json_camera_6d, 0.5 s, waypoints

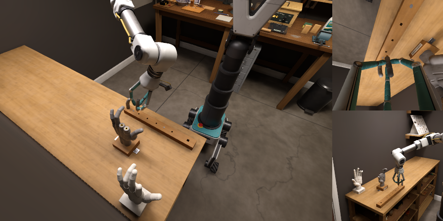R -136 -27 745, -43 58 69, -55 44 -71, 12, tips 0 -11 198, 13 8 199, -10 6 198. Base. Camera 653, 3 -65 -76
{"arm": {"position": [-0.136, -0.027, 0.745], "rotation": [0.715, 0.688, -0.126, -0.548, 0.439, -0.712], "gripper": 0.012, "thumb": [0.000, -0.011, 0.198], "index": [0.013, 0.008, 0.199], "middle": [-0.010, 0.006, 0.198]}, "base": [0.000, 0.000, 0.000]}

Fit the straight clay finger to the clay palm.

{"arm": {"position": [-0.123, -0.034, 0.642], "rotation": [0.770, 0.626, -0.124, -0.493, 0.460, -0.738], "gripper": 0.000, "thumb": [0.000, 0.003, 0.193], "index": [-0.007, -0.005, 0.190], "middle": [0.010, -0.001, 0.191]}, "base": [0.000, 0.000, 0.000]}
